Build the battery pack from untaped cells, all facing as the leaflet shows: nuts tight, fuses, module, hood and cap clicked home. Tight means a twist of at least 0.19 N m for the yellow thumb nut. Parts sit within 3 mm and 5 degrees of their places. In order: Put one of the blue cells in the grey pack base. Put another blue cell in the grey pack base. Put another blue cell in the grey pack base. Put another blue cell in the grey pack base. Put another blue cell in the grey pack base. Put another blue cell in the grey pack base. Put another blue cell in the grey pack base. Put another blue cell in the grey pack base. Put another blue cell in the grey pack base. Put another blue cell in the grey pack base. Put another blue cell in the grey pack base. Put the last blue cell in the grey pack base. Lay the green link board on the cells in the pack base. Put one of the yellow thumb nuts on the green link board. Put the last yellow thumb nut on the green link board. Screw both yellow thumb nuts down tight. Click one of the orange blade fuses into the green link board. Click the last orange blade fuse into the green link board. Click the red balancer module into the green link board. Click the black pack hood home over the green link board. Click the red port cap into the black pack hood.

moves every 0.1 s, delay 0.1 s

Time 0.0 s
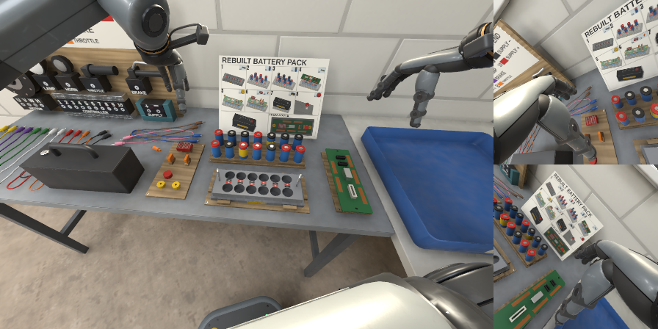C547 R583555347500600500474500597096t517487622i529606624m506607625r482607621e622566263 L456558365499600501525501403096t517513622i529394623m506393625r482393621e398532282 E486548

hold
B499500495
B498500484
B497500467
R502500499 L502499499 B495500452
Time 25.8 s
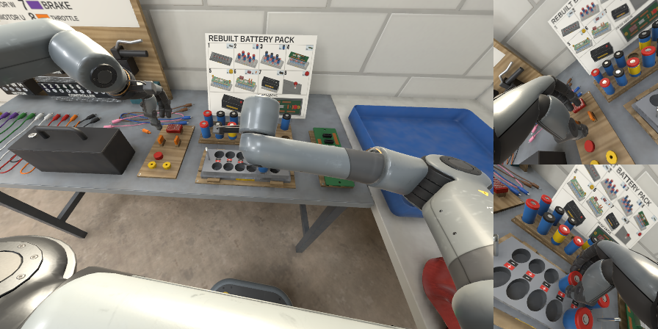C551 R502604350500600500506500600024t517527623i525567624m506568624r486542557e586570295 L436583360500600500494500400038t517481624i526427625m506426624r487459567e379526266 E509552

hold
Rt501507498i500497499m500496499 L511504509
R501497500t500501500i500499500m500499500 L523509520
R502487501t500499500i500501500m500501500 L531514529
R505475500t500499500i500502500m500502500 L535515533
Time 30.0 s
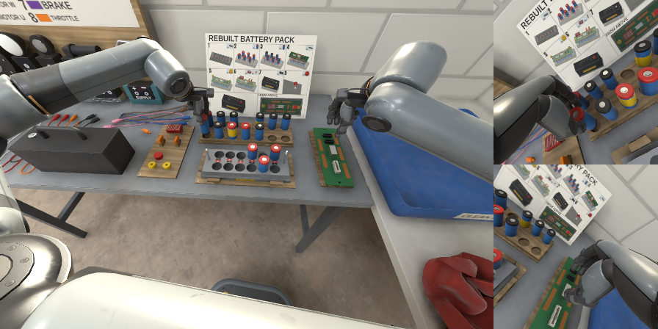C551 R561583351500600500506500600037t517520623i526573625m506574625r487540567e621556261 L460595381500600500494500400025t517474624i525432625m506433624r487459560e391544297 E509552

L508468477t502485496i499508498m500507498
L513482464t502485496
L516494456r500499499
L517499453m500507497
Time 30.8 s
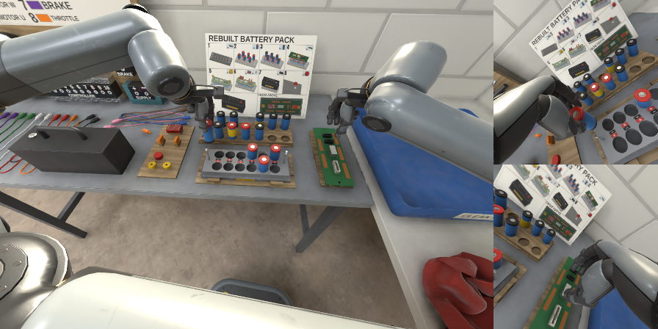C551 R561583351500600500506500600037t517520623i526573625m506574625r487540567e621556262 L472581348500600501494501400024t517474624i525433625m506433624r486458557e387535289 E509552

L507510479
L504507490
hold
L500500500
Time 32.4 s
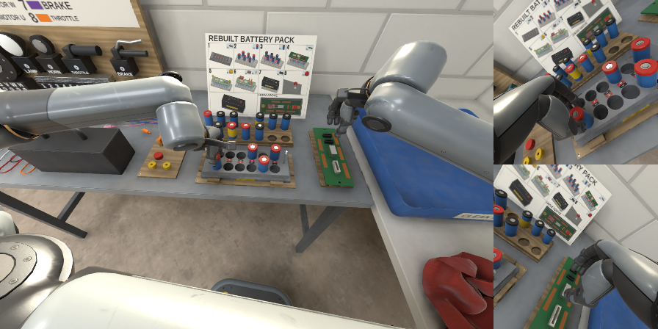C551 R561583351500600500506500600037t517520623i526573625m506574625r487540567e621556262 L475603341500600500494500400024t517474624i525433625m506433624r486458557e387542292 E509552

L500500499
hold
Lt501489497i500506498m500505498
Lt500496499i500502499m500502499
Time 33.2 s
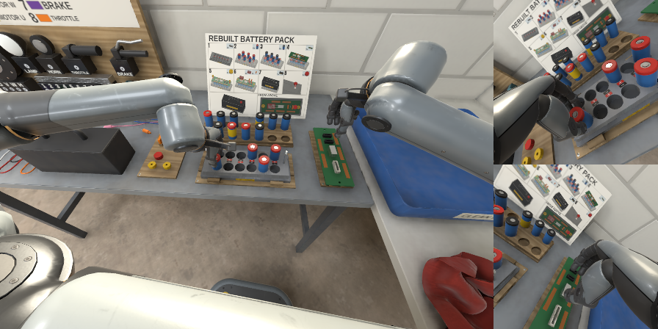C551 R561583351500600500506500600037t517520623i526573625m506574625r487540567e621556262 L475603341500600500494500400029t517476624i526431625m506431624r486458557e387543292 E509552

Lt500505500i500495500m500495500r500501502
Lm500496500r500501505
Lt500503500i500498500r500501505
Lr500501506
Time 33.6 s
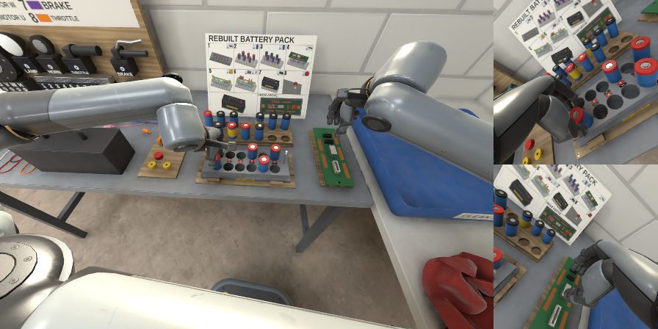C551 R561583351500600500506500600037t517520623i526573625m506574625r487540567e621556262 L475603341500600500494500400037t517480624i526426625m506427624r487459560e387543292 E509552

L500498500r500501505
L500485501
L499472505r500500502
L495475521
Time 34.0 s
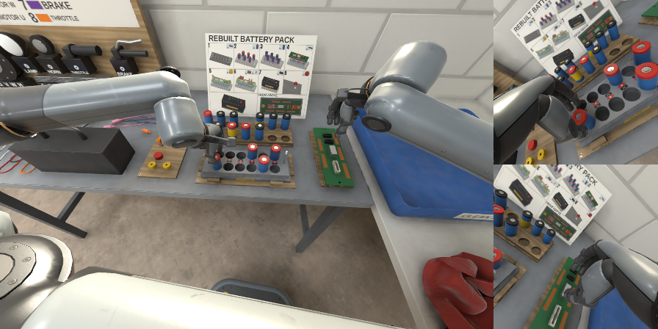C551 R561583351500600500506500600037t517520623i526573625m506574625r487540567e621556262 L475599341500600500494500400038t516481624i526426625m506426624r487460566e387542292 E509552

L490485538
L488493549
L487498552
L488501551
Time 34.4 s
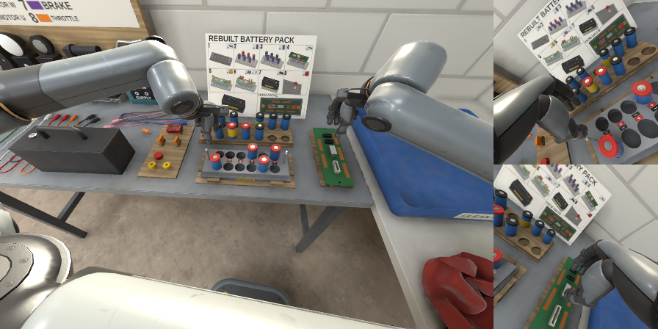C551 R561583351500600500506500600037t517520623i526573625m506574625r487540567e621556262 L470593358500600500494500400038t516481624i526426625m506426624r487460566e388541293 E509552

L488501551e511505514
L488500551
L487500551
L488503549
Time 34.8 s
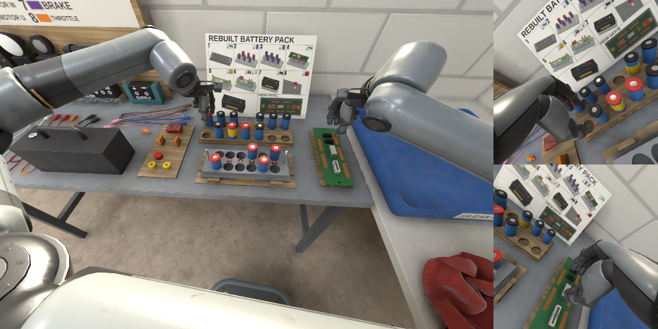C551 R561583351500600500506500600037t517520623i526573625m506574625r487540567e621556262 L465593381500600499494499400038t516481624i526426625m506426624r487460566e393543299 E509552

L489505543
L493512528
L497520513
L499524504
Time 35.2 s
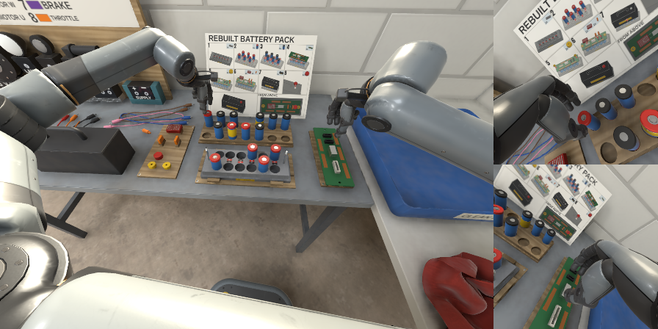C551 R561583351500600500506500600037t517520623i526573625m506574625r487540567e621556262 L461598397500600499494499400038t516481624i526426625m506426624r487460566e399548306 E509552

L500523500
L500514499
hold
hold
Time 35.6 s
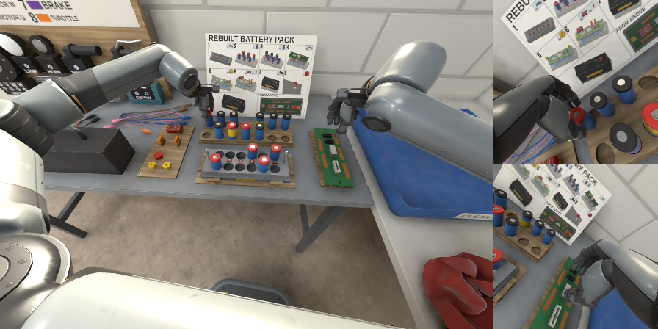C551 R561583351500600500506500600037t517520623i526573625m506574625r487540567e621556261 L461604397500600500494500400038t516481624i526426625m506426624r487460566e400551306 E509552

L500500500
hold
Lt500494500i500505500m500505500
Lt500489500i499511500m500510500
Lt501496500i500502500m500501500
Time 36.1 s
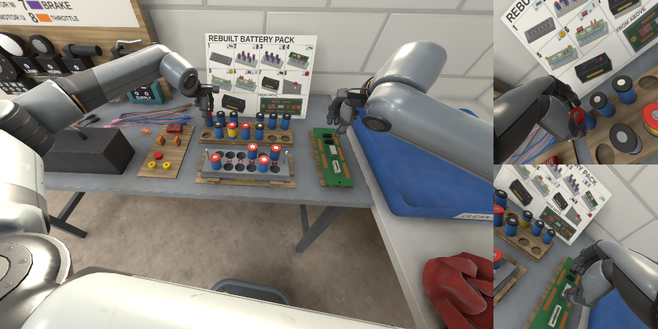C551 R561583351500600500506500600037t517520623i526573625m506574625r487540567e621556262 L461604397500600500494500400032t516477624i526429625m506429624r487460566e400551306 E509552

Lt501492498i500502499m500501499r500500498
Lt502486496i500504498m500503498r500500497
Li499507498m500505498r500500497
L500493500t501488497i499509498m500507498r500500497
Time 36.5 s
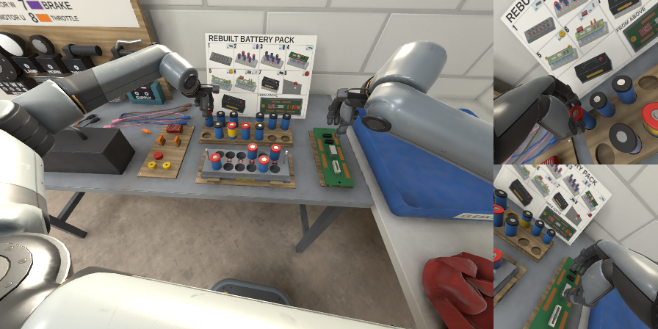C551 R561583351500600500506500600037t517520623i526573625m506574625r487540567e621556262 L461604397500600500494500400025t517472623i526430624m506431624r487460564e400551306 E509552

L500481499r500500497
L500466500i499509498r500500497
L500454500r500500497
L504455492
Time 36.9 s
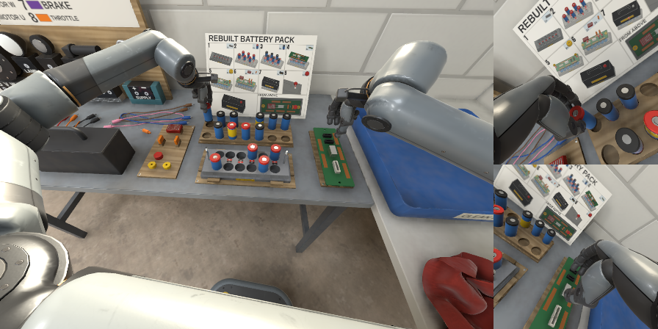C551 R561583351500600500506500600037t517520623i526573625m506574625r487540567e621556262 L461591397500600500494500400024t517473623i526431624m506432624r487459560e400546306 E509552

L511465479t501487497r500499497
L518478467
L522490459
L524497455r500499499
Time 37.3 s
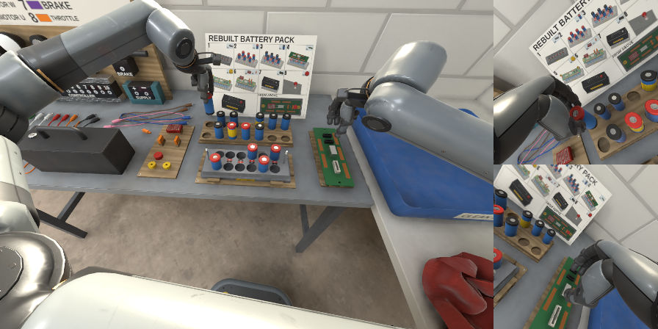C551 R561583351500600500506500600037t517520623i526573625m506574625r487540567e621556262 L466581387500600501494500400025t517473623i526431624m506432624r487459557e398542304 E509552

L525499453
L525500453
L525500453
L523506457
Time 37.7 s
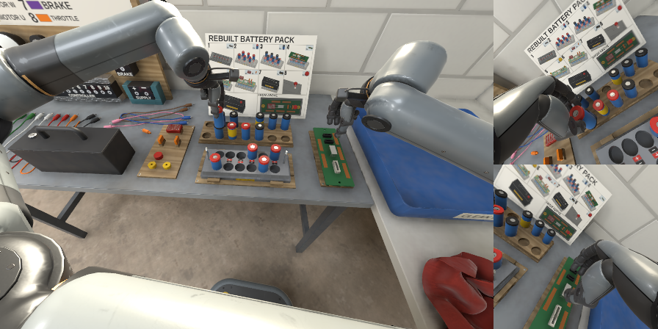C551 R561583351500600500506500600037t517520623i526573625m506574625r487540567e621556262 L477581366500600501494501400024t517473623i526431624m506433624r486458556e395539301 E509552

L520518463
L513528475
L505531490
L501524498
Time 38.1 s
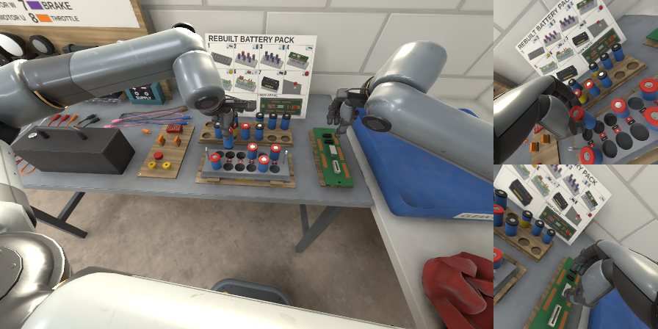C551 R561583351500600500506500600037t517520623i526573625m506574625r487540567e621556262 L484591353500600500494500400024t517473623i526431624m506433624r486458556e396542303 E509552

L500511499
hold
hold
hold
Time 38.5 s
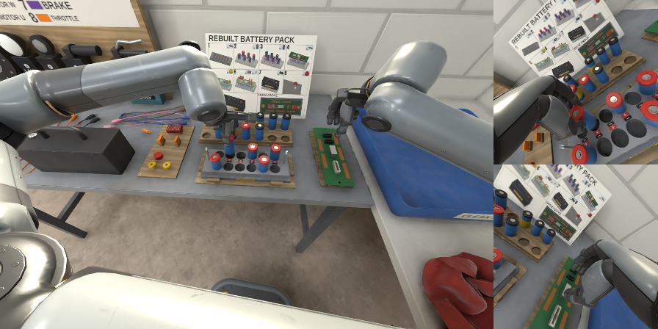C551 R561583351500600500506500600037t517520623i526573625m506574625r487540567e621556262 L485594352500600500494500400024t517473623i526431624m506433624r486458556e396543303 E509552

hold
L500507500
L500515500
L501520499
L500520499
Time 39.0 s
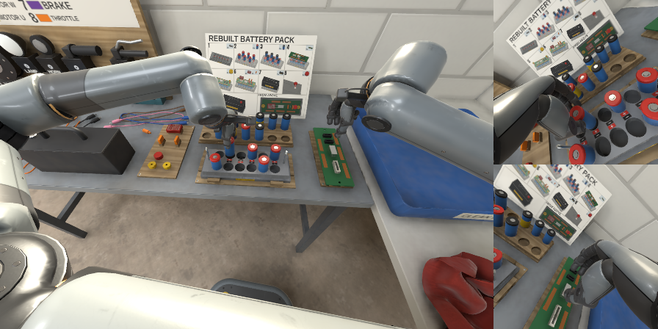C551 R561583351500600500506500600037t517520623i526573625m506574625r487540567e621556262 L485598353500600500494500400024t517473623i526431624m506433624r486458556e396544303 E509552

L500512499
hold
L500500500
hold
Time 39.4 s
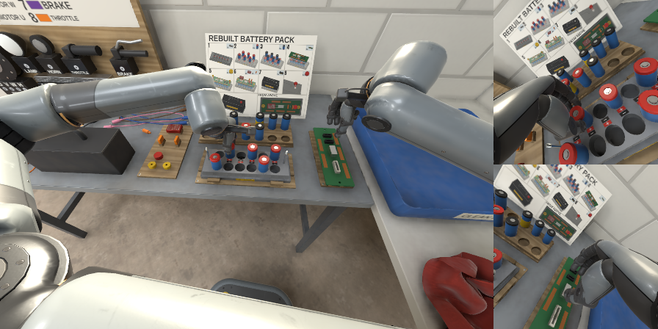C551 R561583351500600500506500600037t517520623i526573625m506574625r487540567e621556262 L485603352500600500494500400024t517473623i526431624m506433624r486458556e397547303 E509552

Lt500490498i500506499m500504499
Lt500497500i500502500m500501500
Lt500501500i500499500m500499500
Li500499500m500499500
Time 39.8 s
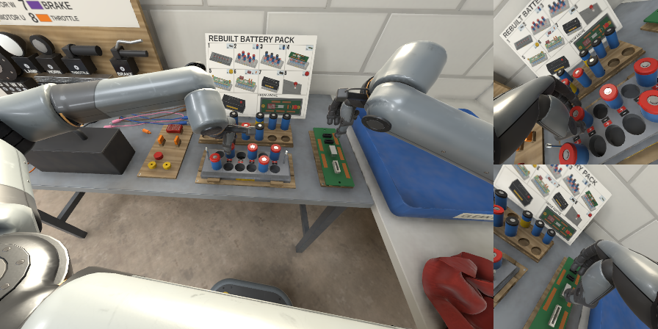C551 R561583351500600500506500600037t517520623i526573625m506574625r487540567e621556262 L485603352500600500494500400026t516474624i526431625m506432624r486458556e397547303 E509552

Lt501501500i500498500m500498500
Lt501502500i500497500m500498500
Lt500503500i500496500m500496500
Li500498500m500498500
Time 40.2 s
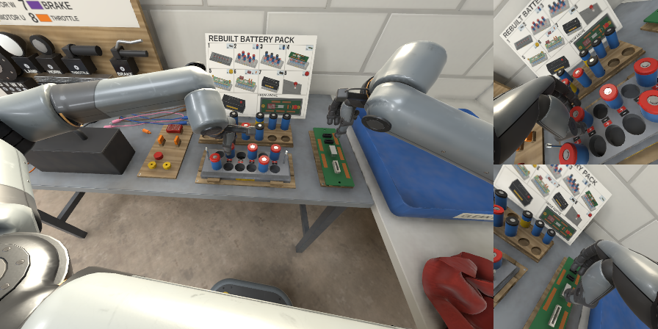C551 R561583351500600500506500600037t517520623i526573625m506574625r487540567e621556262 L485603352500600500494500400032t517477624i526427625m506429624r486458556e397547303 E509552

Lt500503500i500501500r500501503
Li500501500m500499500r500501505
L500497500t500502500r500501505
L500486500i500499500r500501506
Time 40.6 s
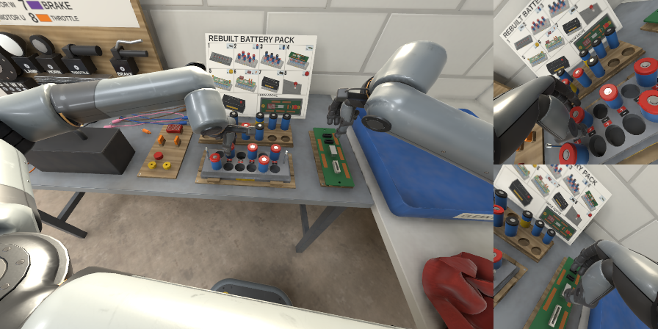C551 R561583351500600500506500600037t517520623i526573625m506574625r487540567e621556262 L485603352500600500494500400035t517479624i526427625m506427624r487459560e397547303 E509552

L502475503r500501505
L509476516
L516484531r500500502
L520492541
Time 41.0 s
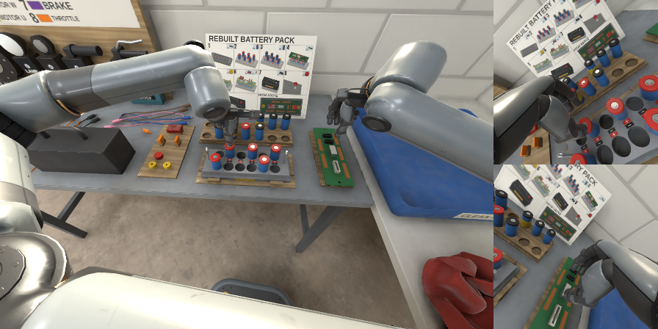C551 R561583351500600500506500600037t517520623i526573625m506574625r487540567e621556262 L487594358500600500494500400036t517480624i526427625m506427624r487460566e399544305 E509552

L520498543
L518503539
L516506533
L510513520
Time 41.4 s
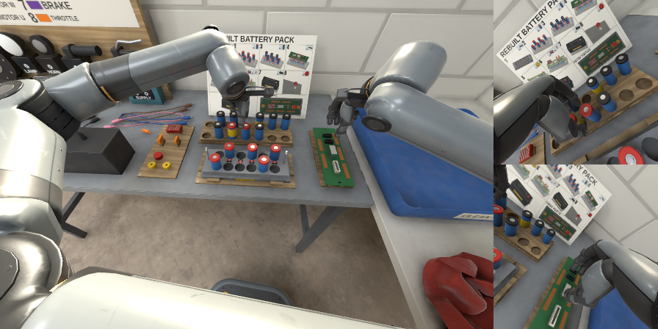C551 R561583351500600500506500600037t517520623i526573625m506574625r487540567e621556262 L496594375499600499494499400037t517480624i526426625m506427624r487460567e410547313 E509552

L504520508
L501523502
L500520500
L500512500
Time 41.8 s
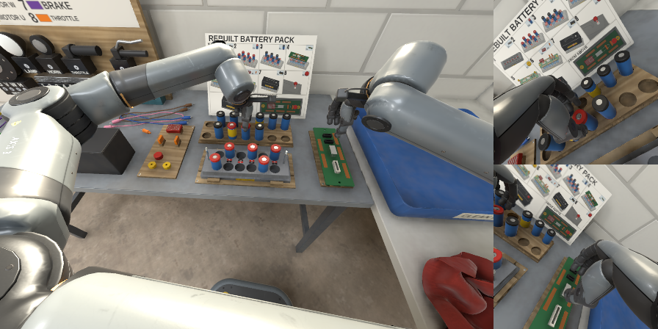C551 R561583351500600500506500600037t517520623i526573625m506574625r487540567e621556262 L498603379500600500494500400037t517480624i526426625m506427624r487460567e415551316 E509552

hold
hold
hold
Lt500497500i500502500m500502501
Lt500491500i499508500m500507501
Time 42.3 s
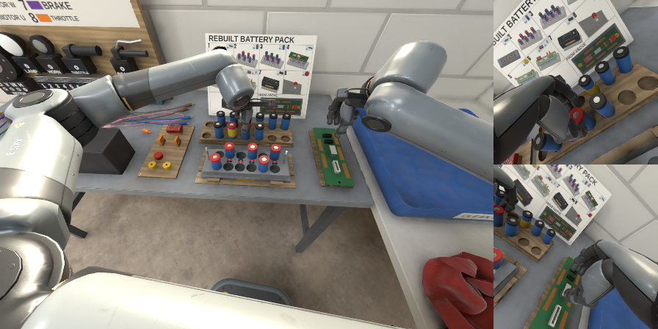C551 R561583351500600500506500600037t517520623i526573625m506574625r487540567e621556262 L498604379500600500494500400036t517479624i526427625m506427624r487460567e415551316 E509552

Lt500498500i500501500m500500501
Lt501494499i500502500m500502499r500500499
Lt501489497i500504499m500504498r500500497
Lt502484496i499508498m500508497
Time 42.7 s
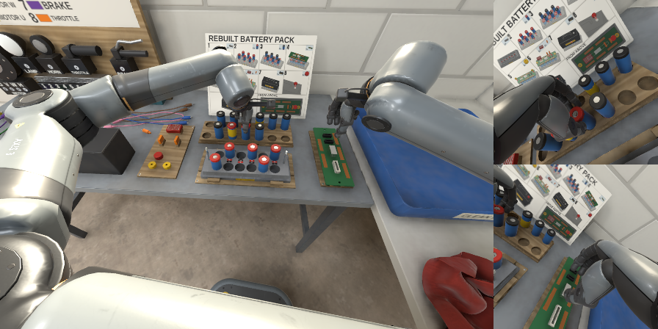C551 R561583351500600500506500600037t517520623i526573625m506574625r487540567e621556262 L498604379500600500494500400026t517473623i526430625m506430624r487460565e415551316 E509552

L499498500i499508498r500500497
L500489500t501487497m500507498r500500497
L500478500r500500497
L500466500r500500497
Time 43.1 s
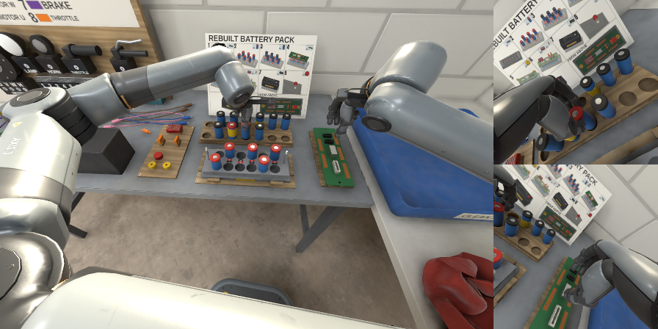C551 R561583351500600500506500600037t517520623i526573625m506574625r487540567e621556261 L498601379500600500494500400025t517472623i526431624m506431624r487460562e415551315 E509552

L500457498r500500497
L499457491
L498465481r500499498
L496480468
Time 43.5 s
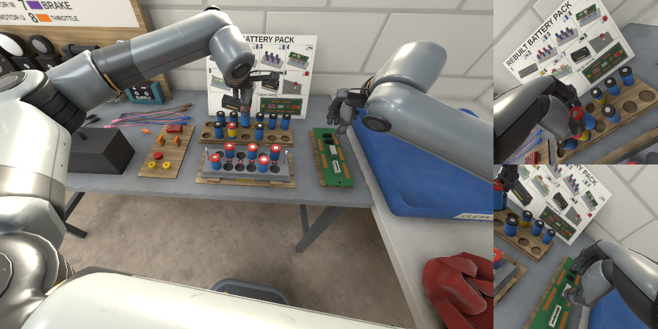C551 R561583351500600500506500600037t517520623i526573625m506574625r487540567e621556262 L497584376500600500494500400024t517472623i525431624m506431624r487460559e414544315 E509552

L495493457
L494498453r500499499
L494499452
L494500452
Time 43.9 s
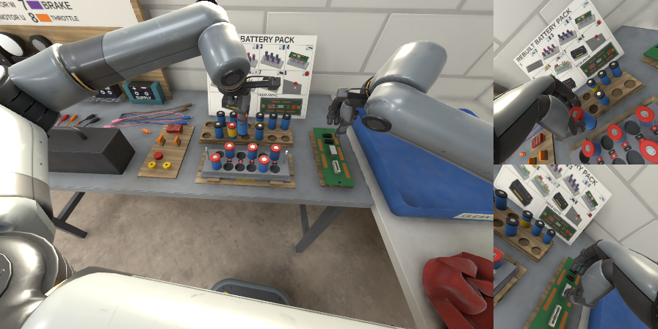C551 R561583351500600500506500600037t517520623i526573625m506574625r487540567e621556262 L495581358500600501494501400024t517472623i525431624m506431624r487458557e407540311 E509552

L495501456
L496506467
L498510479
L499508490
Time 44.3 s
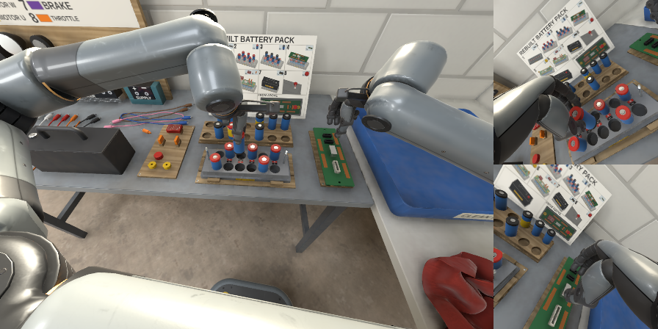C551 R561583351500600500506500600037t517520623i526573625m506574625r487540567e621556262 L493582341500600501494501400024t517472623i525431624m506431624r487458557e402539307 E509552

hold
hold
hold
L501511499
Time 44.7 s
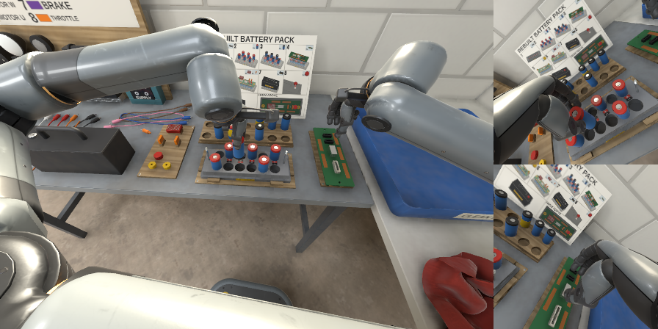C551 R561583351500600500506500600037t517520623i526573625m506574625r487540567e621556262 L493584340500600500494500400024t517472623i525431624m506431624r487458557e402539307 E509552

L501523499
L501527499
L500525500
L500520500
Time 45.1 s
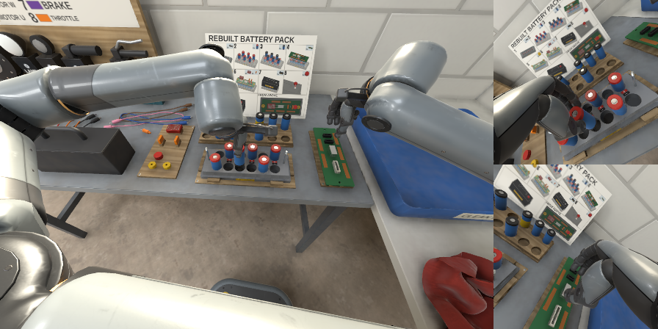C551 R561583351500600500506500600037t517520623i526573625m506574625r487540567e621556261 L493593339500600500494500400024t517472623i525431624m506431624r487458557e402542307 E509552

L500516499
L500516499
L500517499
L500510500
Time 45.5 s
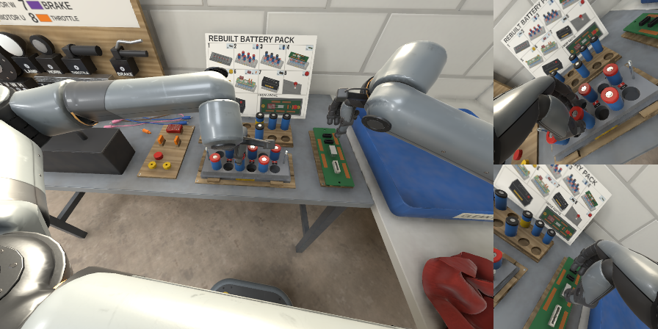C551 R561583351500600500506500600037t517520623i526573625m506574625r487540567e621556262 L493602339500600500494500400024t517472623i525431624m506431624r487458557e402547308 E509552

L500503500
hold
hold
Lt501490498i500505499m500505499
Lt500497500i500502500m500502500
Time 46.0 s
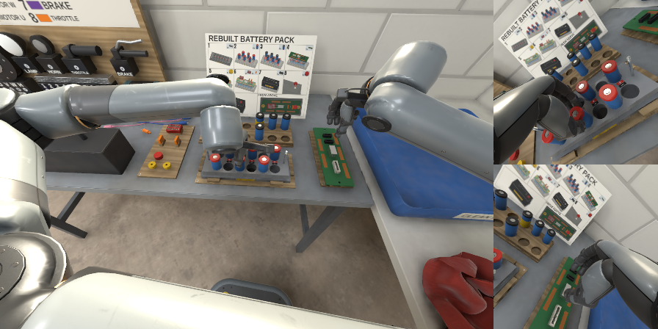C551 R561583351500600500506500600037t517520623i526573625m506574625r487540567e621556262 L493603339500600500494500400025t517472623i525431624m506431624r487458557e402547308 E509552

Lt500501500i500499500m500499500
Lt500501500i500499500m500499500
Lt500501500i500498500m500498500
Lt500502500i500497500m500497500
Lt500503500i500497500m500496500
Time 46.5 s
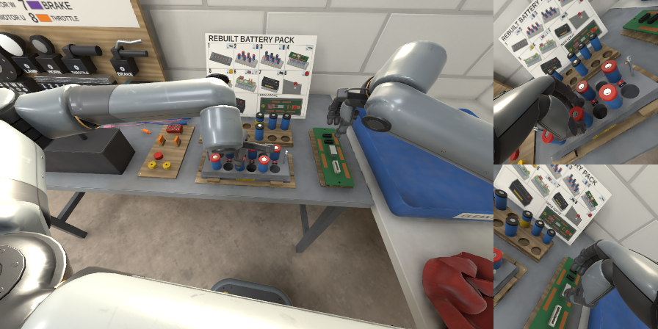C551 R561583351500600500506500600037t517520623i526573625m506574625r487540567e621556262 L493603339500600500494500400029t516475624i526430625m506430625r487458557e402547308 E509552

Li500499500m500498500
Lt500503500r500501503
Li500499500r500501505
L500497500i500499500r500502506
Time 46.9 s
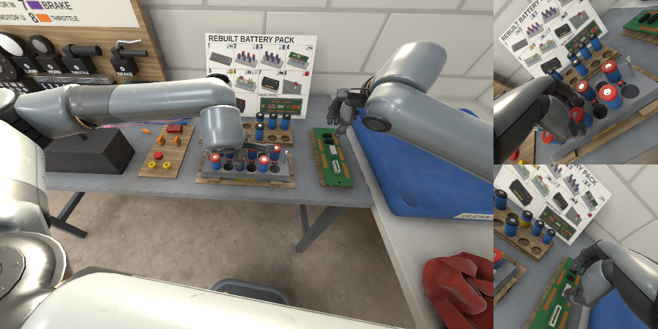C551 R561583351500600500506500600037t517520623i526573625m506574625r487540567e621556262 L493603339500600500494500400034t516478624i526428625m506426625r487458558e402547308 E509552

L500485501t501501500r500501506
L498473505
L490475519t500501500r500500503
L482485535
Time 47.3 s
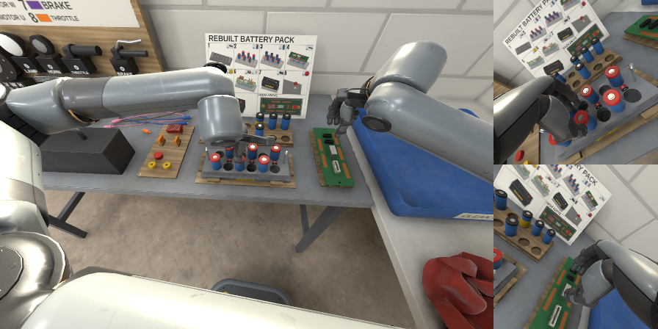C551 R561583351500600500506500600037t517520623i526573625m506574625r487540567e621556262 L493597340500600500494500400036t517479624i526427625m506426625r487460565e402544307 E509552

L477494544
L475499547
L476500547
L477500547
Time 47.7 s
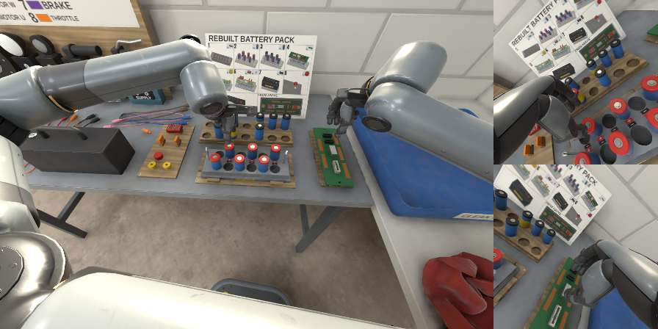C551 R561583351500600500506500600037t517520623i526573625m506574625r487540567e621556262 L482593361500600500494500400037t517480624i526427625m506426625r487460566e397543303 E509552

L478502543
L480505538
L487512525
L495520511
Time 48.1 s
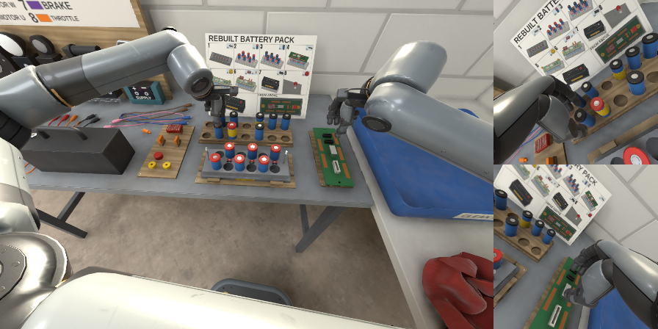C551 R561583351500600500506500600037t517520623i526573625m506574625r487540567e621556262 L474594377500600499494499400037t517480624i526427625m506426625r487460566e397544303 E509552

L499524503
L500522500
L500513499
hold
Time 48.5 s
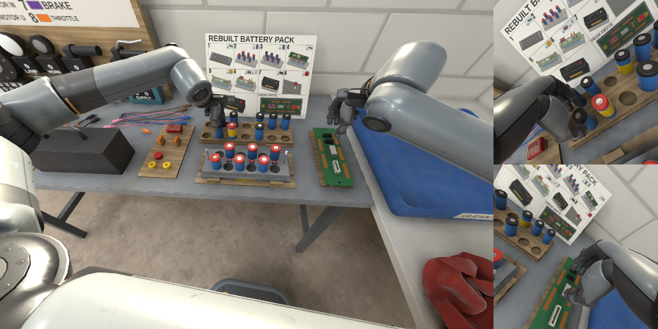C551 R561583351500600500506500600037t517520623i526573625m506574625r487540567e621556262 L472604380500600500494500400037t517480624i526427625m506426625r487460566e397548304 E509552

hold
hold
hold
L500500500t500497500i500503500m500503500
Lt500491500i499508500m500509500
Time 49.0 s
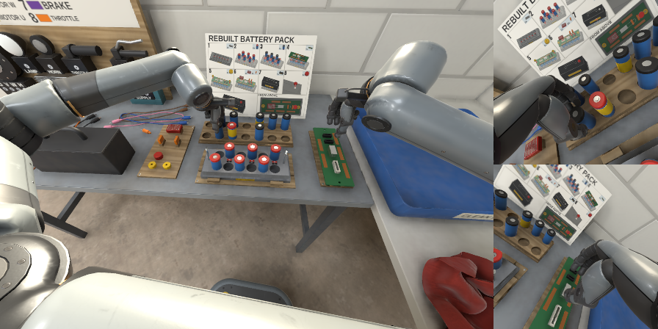C551 R561583351500600500506500600037t517520623i526573625m506574625r487540567e621556262 L472604380500600500494500400036t517479624i526427625m506427625r487460566e397548304 E509552

Lt500498500i500501500m500501500
Lt501493499i500503500m500503499r500500499
Lt501489497i500505499m500504498r500500497
Lt501485496i499507498m500507497
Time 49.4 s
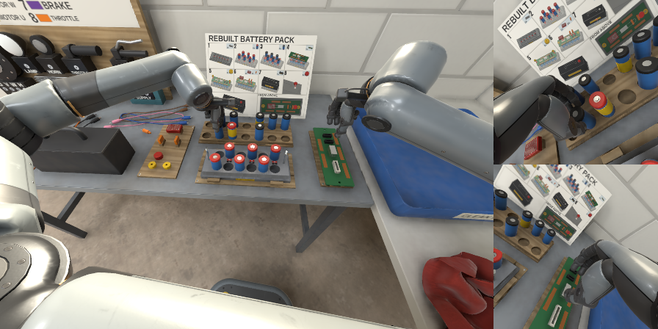C551 R561583351500600500506500600037t517520623i526573625m506574625r487540567e621556262 L472604380500600500494500400026t517474623i526431625m506431624r487460565e397548304 E509552

L500498500m500506498r500500497
L500489500t501487497i499508498m500507498r500500497
L500478500r500500497
L500467500r500500497
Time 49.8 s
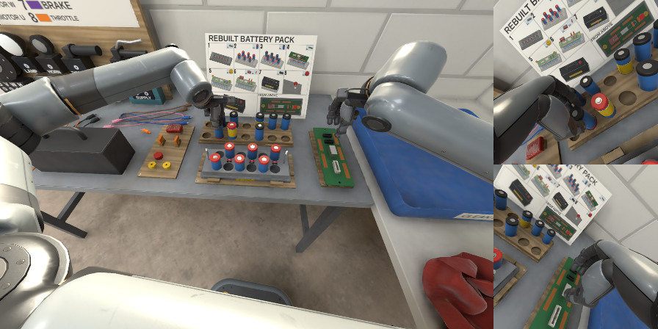C551 R561583351500600500506500600037t517520623i526573625m506574625r487540567e621556261 L472600380500600500494500400025t516473623i526431624m506432624r487460561e397547304 E509552

L500459499r500500497
L501458493
L502464484
L503478471t502486496r500499499
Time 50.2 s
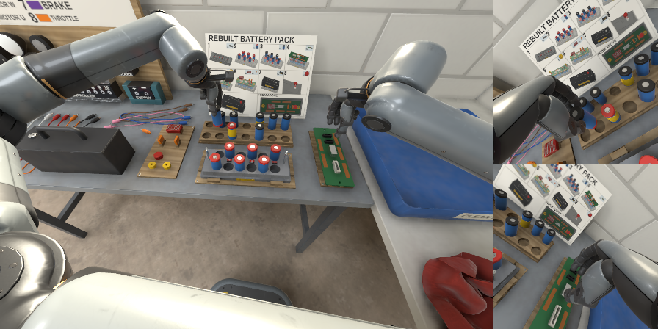C551 R561583351500600500506500600037t517520623i526573625m506574625r487540567e621556262 L473583377500600500494500400025t516473623i525431624m506432624r487460558e396541302 E509552

L504492459
L504499455
L504501456r500499499
L504506468
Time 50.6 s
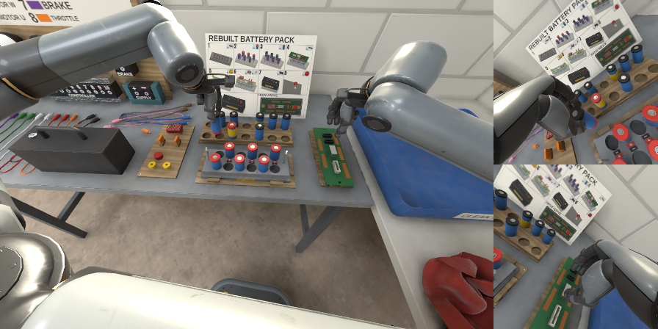C551 R561583351500600500506500600037t517520623i526573625m506574625r487540567e621556262 L474581361500600501494501400024t517473623i526431624m506432624r487459558e392538298 E509552

L502510481
L501507491
hold
L500500500
